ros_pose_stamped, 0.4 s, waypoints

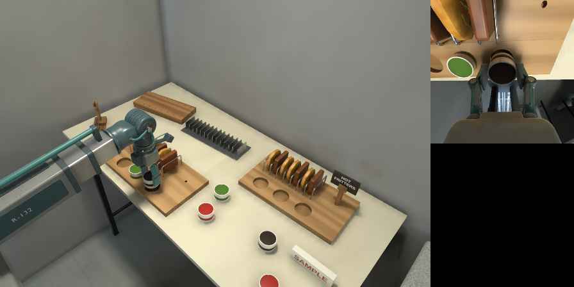R 603 12 845, 0 0 -100, 2 -100 0, 52. Base. Camera 224 -673 1636, 54 54 -65, 71 -71 0
pose: {position: {x: 0.6033, y: 0.0118, z: 0.8453}, orientation: {x: 1.000, y: 0.011, z: 0.001, w: 0.000}}
gripper: {position: 0.0517}
base: {forward: 0.0000, left: 0.0000, turn_left: 0.000}

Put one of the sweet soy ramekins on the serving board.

pose: {position: {x: 0.6031, y: 0.0131, z: 0.8375}, orientation: {x: 1.000, y: 0.011, z: 0.001, w: -0.001}}
gripper: {position: 0.0465}
base: {forward: -0.0002, left: 0.0000, turn_left: 0.000}
